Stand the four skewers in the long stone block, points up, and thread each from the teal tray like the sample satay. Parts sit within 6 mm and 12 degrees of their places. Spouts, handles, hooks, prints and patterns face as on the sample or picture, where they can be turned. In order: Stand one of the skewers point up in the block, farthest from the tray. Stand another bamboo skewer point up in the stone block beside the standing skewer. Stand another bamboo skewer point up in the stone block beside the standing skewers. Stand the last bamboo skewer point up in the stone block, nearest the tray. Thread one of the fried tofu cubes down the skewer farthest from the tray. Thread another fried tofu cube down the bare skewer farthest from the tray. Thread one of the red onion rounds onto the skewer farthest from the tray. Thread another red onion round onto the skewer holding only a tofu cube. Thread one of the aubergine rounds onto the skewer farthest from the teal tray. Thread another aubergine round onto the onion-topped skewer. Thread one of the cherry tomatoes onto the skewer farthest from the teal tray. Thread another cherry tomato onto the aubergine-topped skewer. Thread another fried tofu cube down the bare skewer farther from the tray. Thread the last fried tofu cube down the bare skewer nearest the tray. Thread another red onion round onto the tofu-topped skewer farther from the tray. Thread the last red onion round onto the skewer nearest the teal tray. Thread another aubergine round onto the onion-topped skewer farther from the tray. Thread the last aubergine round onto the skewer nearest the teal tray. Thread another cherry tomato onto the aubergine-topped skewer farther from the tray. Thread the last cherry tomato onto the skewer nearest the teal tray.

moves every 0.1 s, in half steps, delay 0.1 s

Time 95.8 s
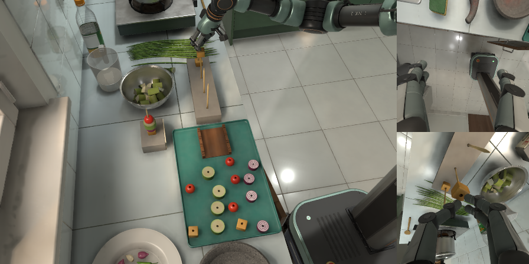C556 R496701482466593516428485432004t500489645i512510647m488510647e592669475 L589685256500600500476500597126t500575645i512426647m488426647e651577246

R504510500499510502500
R504522500
R504536500500498500500
R504550501
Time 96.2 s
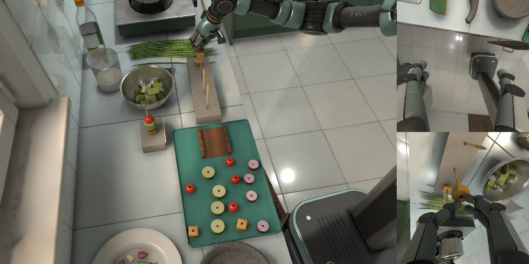C556 R496704483467593518422484439004t500489645i512510647m488510647e593671474 L589685256500600500476500597126t500575645i512426647m488426647e651577246

R502560501500496500500
R502568501t500499501
R502568501
R502568501500498500500
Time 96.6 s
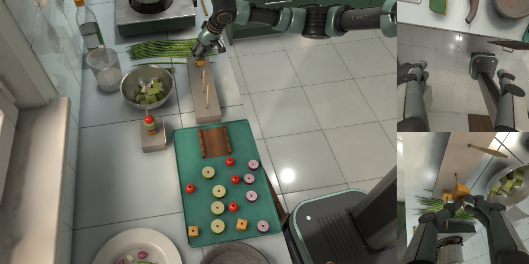C556 R496714483466593517424484438004t500489645i512510647m488510647e594674473 L589685256500600500476500597126t500575645i512426647m488426647e651577246

R504568501500496500500
R504566500
R504556500
R502540501t500498501
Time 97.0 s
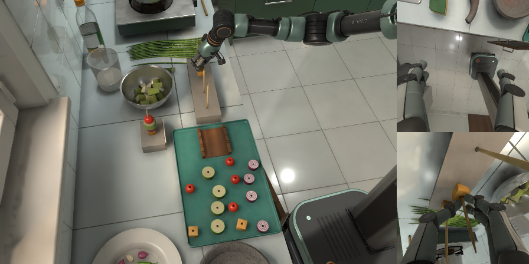C556 R496728483466593516425483437004t500489645i512510647m488510647e595679470 L589685256500600500476500597126t500575645i512426647m488426647e651577246

R502522501
hold
R504500500
R504496501i500501500
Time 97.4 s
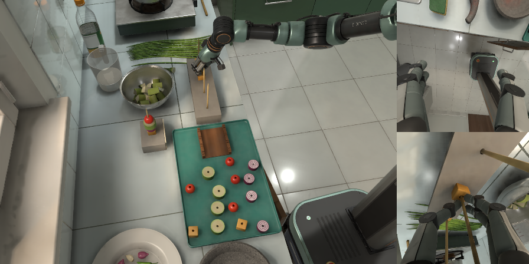C556 R496733483466593516425483437004t500489646i512510647m488510647e595680468 L589685256500600500476500597126t500575645i512426647m488426647e651577246

R502496501
hold
Rt500499500
hold
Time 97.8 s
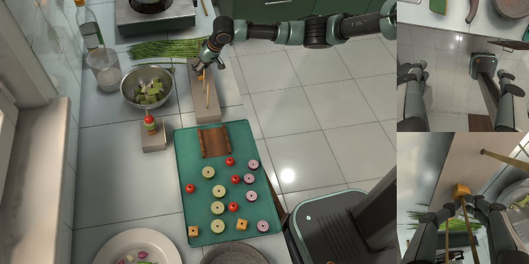C556 R496732483466593516425484436005t500488646i512511647m488510647e596680469 L589685256500600500476500597126t500575645i512426647m488426647e651577246

hold
Rt500501500
hold
Rt500501499
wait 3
R505496498500492500500t500492500i500508500m500508500
R508494497500482500500t500483500i500516500m500516500
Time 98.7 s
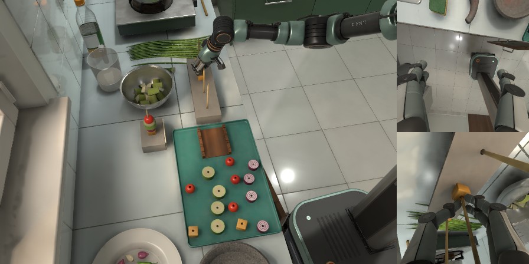C556 R496732482466593515426484435007t500488645i512512647m488511647e596680469 L589685256500600500476500597126t500575645i512426647m488426647e651577246

R512492496500474500500t500482500i500517500m500518500
R517492494500466500500
R520490493500464500500t500494500
R521488496500466500500i500503500
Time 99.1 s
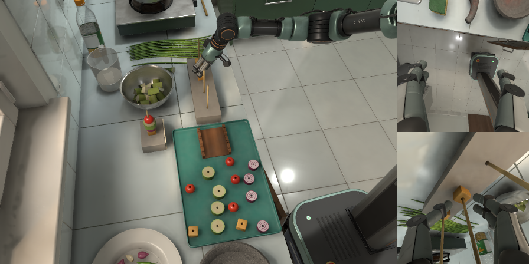C556 R499731481463593509441484421040t500471645i512527647m488528647e599678473 L589685256500600500476500597126t500575645i512426647m488426647e651577246

R529488499500472500500
R540486497500480500500
R554486483500486500500
R561488462501486498500
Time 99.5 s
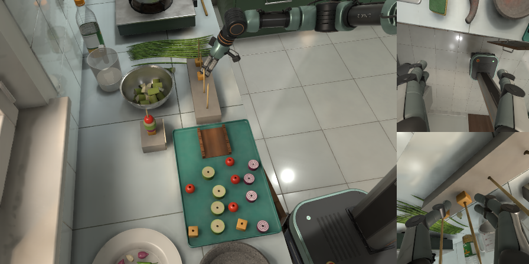C556 R505729480462593502456484411043t500470645i512529647m488529647e606674481 L589685256500600500476500597126t500575645i512426647m488426647e651577246

R554494431501480498500
R541502409501476498500
R533506401501474496500
R531506396503472497500
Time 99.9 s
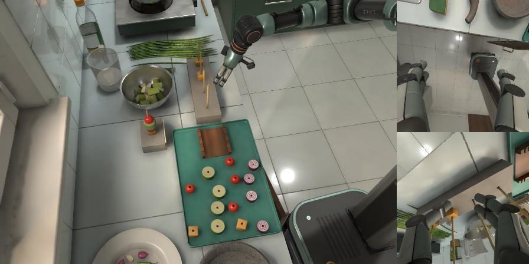C556 R516729464464593497470486406043t500469645i512529647m488529647e614670487 L589685256500600500476500597126t500575645i512426647m488426647e651577246

R531504396503472499500
R533504401503474499500
R533506401503474499500
R535506398503472499500
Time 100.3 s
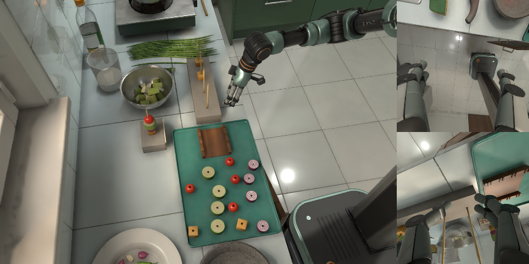C556 R524731438466594492493489401043t500469645i512529647m488529647e616686474 L589685256500600500476500597126t500575645i512426647m488426647e651577246

R532506399503474499500
R532506399503474499500
R531506401503474499500
R532506399503472499500
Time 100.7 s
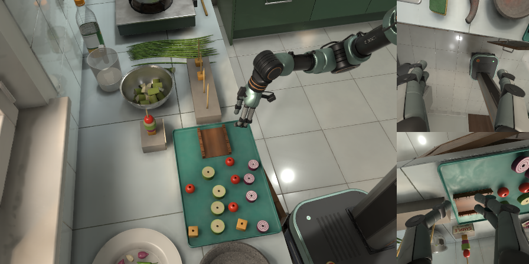C556 R530732416469594487513491401043t500469645i512529647m488529647e619701452 L589685256500600500476500597126t500575645i512426647m488426647e651577246

R532504399503472499500
R533508397503472499500
R533514401503474499500
R531520407503476499500
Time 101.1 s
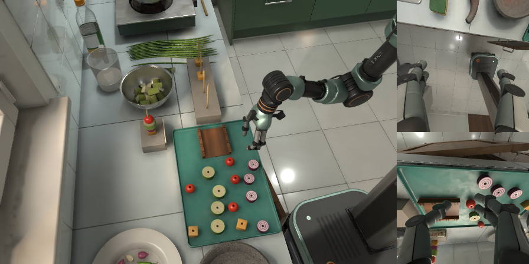C556 R537734394473595483533493406043t500469645i512529647m488529647e625708423 L589685256500600500476500597126t500575645i512426647m488426647e651577246

R522530435500482500500
R513536467500490500500
R506524490
hold
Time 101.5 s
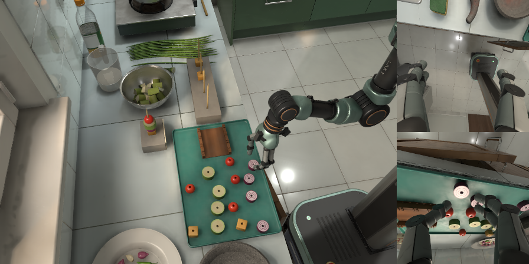C556 R540740384475595482541494409043t500469645i512529647m488529647e629708412 L589685255500600500476500597126t500575645i512426647m488426647e651577246

hold
hold
hold
hold
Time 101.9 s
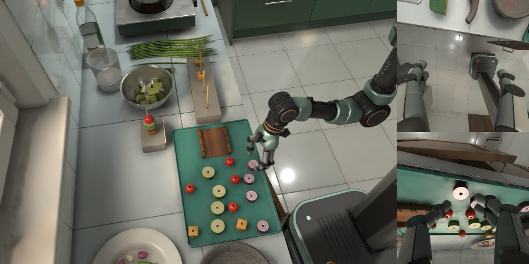C556 R540741384474595482541493409043t500469645i512529647m488529647e630708411 L589685256500600500476500597126t500575645i512426647m488426647e651577246

R500498504
R498498506
hold
hold
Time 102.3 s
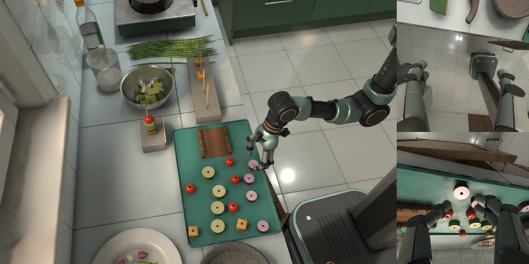C556 R540741384474595482541493409043t500469645i512529647m488529647e629708412 L589685256500600500476500597126t500575645i512426647m488426647e651577246

hold
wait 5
R502516501
R502534501
R503538503
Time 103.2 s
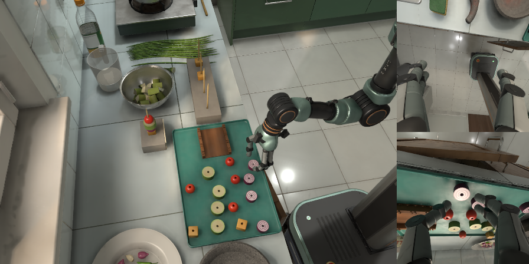C556 R540744384474595482541493409043t500469645i512529647m488529647e630708412 L589685255500600500476500597126t500575645i512426647m488426647e651577246

R505532504
R506520502
hold
hold
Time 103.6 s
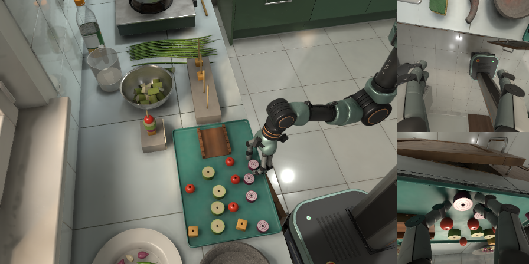C556 R540749385474595482541494409043t500469645i512529647m488529647e631708413 L589685256500600500476500597126t500575645i512426647m488426647e651577246

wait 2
Rt500504500i500495500m500495500
R501502503
Rt500504500m500495500
Rt500504500i500495500m500495500
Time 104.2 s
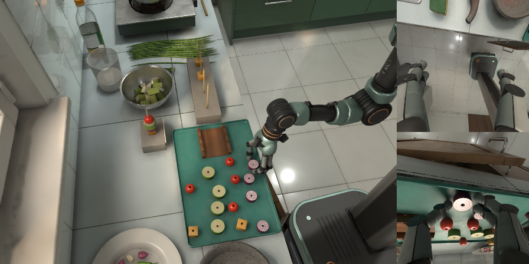C556 R540749384474595481541493409036t500473645i512527647m488525647e631708413 L589685255500600500476500597126t500575645i512426647m488426647e651577246

Rt500504500i500495500m500495500
R500498504t500504500m500495500
R500478504t500499500i500495500m500500499
R498454510i500495500
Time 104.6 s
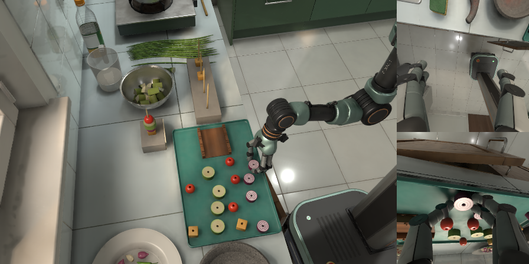C556 R540747385475595482541493409031t500475646i512523647m488522647e631708413 L589685255500600500476500597126t500575645i512426647m488426647e651577246

R491438529500504500500t500503499i500499499m500497499
R481436553500508500500t500508498i500498499m500494499
R472446575500510500500i500499499m500495499
R465454592500512500500i500497499
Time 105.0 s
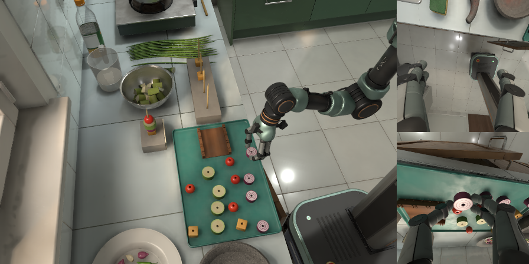C556 R537736392474595483537494407030t500475645i512523646m488522646e626708419 L589685255500600500476500597126t500575645i512426647m488426647e651577246

R464458600500514500500i500496499m500494499
R465458598500514500500
R466458594500514500500
R464456595499514502500t500506499
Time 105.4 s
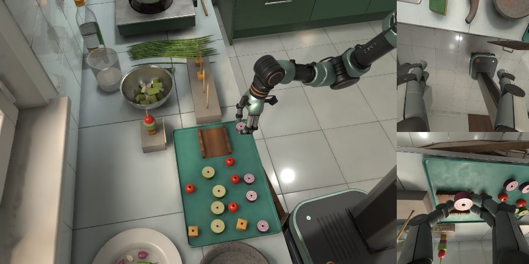C556 R528726416472595486526494404029t500476645i512523646m488522647e613699452 L589685256500600500476500597126t500575645i512426647m488426647e651577246

R464458595500514500500
R466460594500514500500t500507498i500496499
R465458592499514502500m500494498
R465458594499514502500m500493498
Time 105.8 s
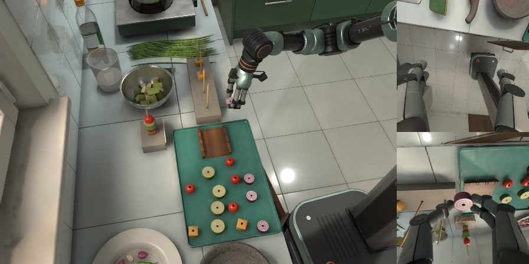C556 R521718434471595489517493402029t500476645i512523646m488522647e609688469 L589685256500600500476500597126t500575645i512426647m488426647e651577246

R466458594500514500500
R467458592500514500500t500507498i500495499
R465458592500514500500
R466458594502514501500
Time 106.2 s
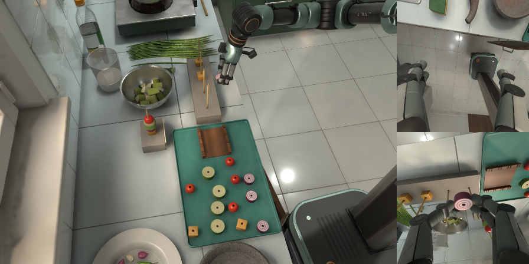C556 R512708457470595492505493400029t500476645i512522646m488521647e604669484 L589685256500600500476500597126t500575645i512426647m488426647e651577246

R466458594502514501500
R466462594502514501500t500508498m500492498
R465466594500514500500
R465472594499514502500
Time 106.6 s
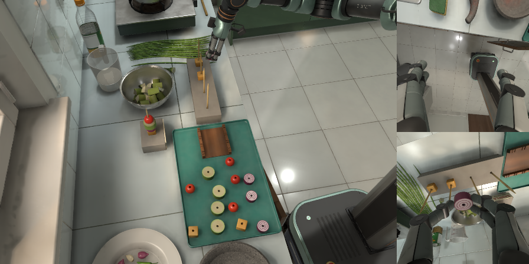C556 R504700478469595495495493400029t500476645i512522646m488521647e599662485 L589685256500600500476500597126t500575645i512426647m488426647e651577246

R464480595501514503500
R466486594502514501500
R474494576502512501500
R481498553502508501500
